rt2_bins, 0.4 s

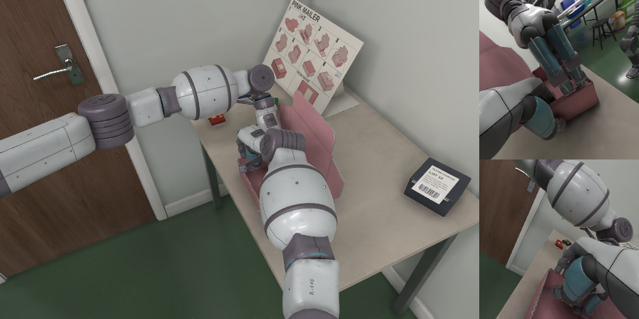R 825 166 91, 5 23 -97, 28 93 24, 26, tips 21 34 153, 30 82 154, 6 80 154. L 910 171 28, 0 -2 -100, 28 96 -2, 3, tips 24 -49 151, 30 -72 154, 7 -74 153. Base. Camera 390 -424 864, 39 57 -72, 78 -62 -7

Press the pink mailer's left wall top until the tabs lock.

0 128 128 111 128 128 128 195 128 128 128 127 129 129 128 129 128 128 128 128 128 128 128 255 128 128 128 128 128 128 128 128 128 128 128 128
